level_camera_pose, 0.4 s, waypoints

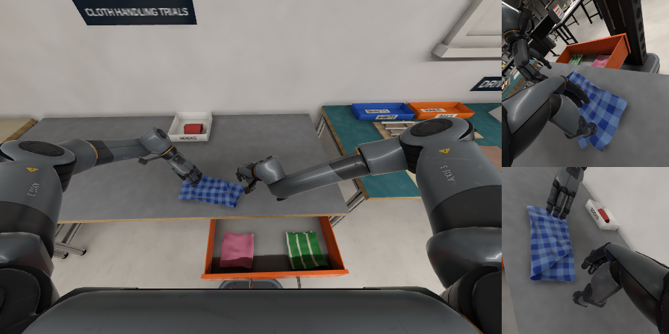R -17 600 381, 0 100 0, -60 0 80, 49, tips 17 15 124, 27 81 125, 6 80 125, -16 80 121. L -281 629 415, -1 100 2, -88 -2 47, 42, tips 17 -19 124, 26 -76 125, 6 -79 125, -16 -80 121. Base. Head 0 52. Camera 1484, 0 79 62, 100 0 0
R496650345500600500440500580049t500500500i500500500m500500500r500500500 L430657354499600502412498547042t500500500i500500500m500500500r500500500 B500500500 E500500

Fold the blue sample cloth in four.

R494651345500600500450500587041t500504499i500495500m500495500r500494500 L430656355500600502403500526015t500488500i499514500m500516500r501517500
